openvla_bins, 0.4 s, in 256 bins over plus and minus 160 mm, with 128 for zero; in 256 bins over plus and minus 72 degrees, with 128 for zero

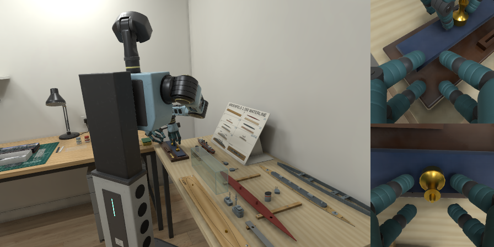R -65 122 1429, 18 94 31, -37 -22 90, 35, tips 19 -26 131, 19 26 131, -19 25 131, -19 -26 131. L -163 108 1497, 80 58 -14, -35 27 -90, 13, tips 19 15 131, 19 -15 131, -19 -15 131, -19 15 131. Base. Camera 537, -6 -96 -27

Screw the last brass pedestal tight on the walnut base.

118 127 134 122 40 104 81 128 128 128 128 128 128 128 128 128 128 128 128 128 128 128 128 128 128 31 128 128 128 128 128 128 128 128 128 128 128 128 128 128 128
